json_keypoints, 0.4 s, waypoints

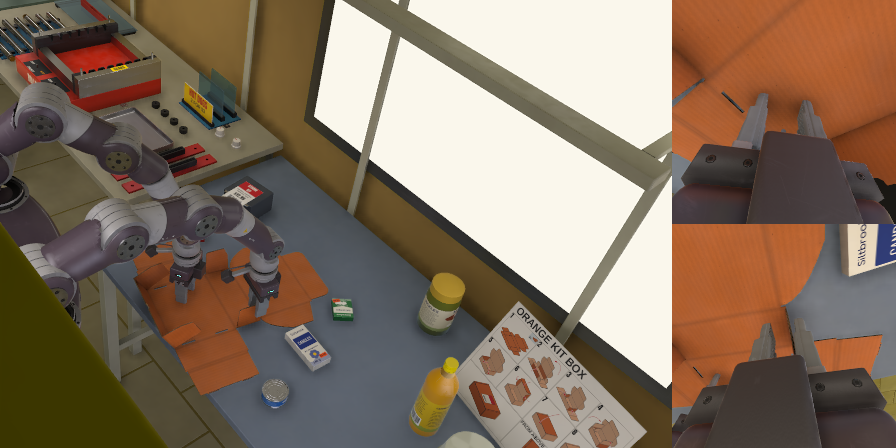R 567 -104 55, 0 0 -100, 0 -100 0, 26. L 437 44 15, 0 0 -100, -72 -70 0, 39. Base. Camera -56 -1058 1358, 49 58 -65, 84 -52 17
{"right": {"points": [566.3, -104.7, 175.3, 567.0, -81.2, 55.4, 566.8, -127.4, 55.2]}, "left": {"points": [436.4, 43.9, 134.7, 415.4, 23.3, 14.6, 457.6, 64.4, 14.7]}, "base": [0.0, 0.0, 0.000]}

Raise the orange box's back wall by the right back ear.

{"right": {"points": [566.6, -107.8, 171.0, 568.1, -97.7, 51.1, 568.0, -117.9, 51.1]}, "left": {"points": [435.8, 45.1, 121.2, 415.0, 24.5, 1.2, 457.2, 65.6, 1.3]}, "base": [0.0, 0.1, 0.000]}
